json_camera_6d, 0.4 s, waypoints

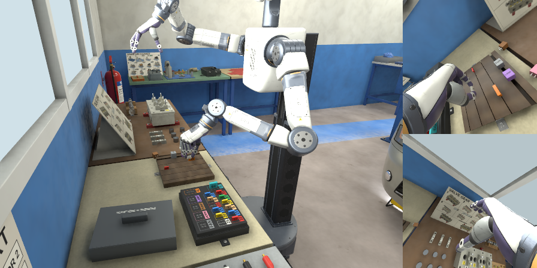R -241 -375 1114, 0 92 39, -98 8 -17, 96, tips 15 -12 123, 21 106 124, 4 106 125, -13 107 122, -28 104 102. L -48 85 1013, -5 92 38, 95 -7 29, 4, tips 15 -33 124, 16 -62 125, 6 -44 64, -10 -41 57, -21 -40 52. Base. Camera 1352, 0 -92 -39
{"right": {"position": [-0.241, -0.375, 1.114], "rotation": [0.189, 0.384, -0.904, -0.982, 0.076, -0.173], "gripper": 0.096, "thumb": [0.015, -0.012, 0.123], "index": [0.021, 0.106, 0.124], "middle": [0.004, 0.106, 0.125], "ring": [-0.013, 0.107, 0.122], "little": [-0.028, 0.104, 0.102]}, "left": {"position": [-0.048, 0.085, 1.013], "rotation": [-0.295, -0.377, 0.878, 0.955, -0.072, 0.289], "gripper": 0.004, "thumb": [0.015, -0.033, 0.124], "index": [0.016, -0.062, 0.125], "middle": [0.006, -0.044, 0.064], "ring": [-0.010, -0.041, 0.057], "little": [-0.021, -0.040, 0.052]}, "base": [0.000, 0.000, 0.000]}

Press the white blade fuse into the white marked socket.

{"right": {"position": [-0.241, -0.375, 1.113], "rotation": [0.189, 0.384, -0.904, -0.982, 0.076, -0.173], "gripper": 0.096, "thumb": [0.015, -0.012, 0.123], "index": [0.021, 0.106, 0.124], "middle": [0.004, 0.106, 0.125], "ring": [-0.013, 0.107, 0.122], "little": [-0.028, 0.104, 0.102]}, "left": {"position": [-0.019, 0.109, 0.922], "rotation": [-0.295, -0.376, 0.879, 0.955, -0.074, 0.288], "gripper": 0.000, "thumb": [0.016, -0.047, 0.119], "index": [0.018, -0.049, 0.121], "middle": [0.006, -0.045, 0.063], "ring": [-0.010, -0.042, 0.056], "little": [-0.021, -0.041, 0.051]}, "base": [0.000, 0.001, 0.001]}
